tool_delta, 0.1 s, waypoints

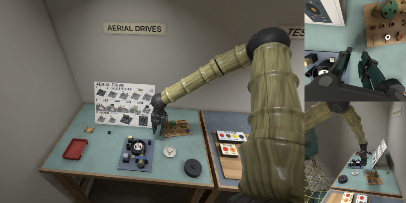R 36 726 602, 0 100 -1, 95 0 -32, 29. Base. Head -27 39. Camera 1633, 0 63 77, 100 0 0

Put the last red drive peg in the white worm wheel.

R538509504500501544500 B500500501 E502499
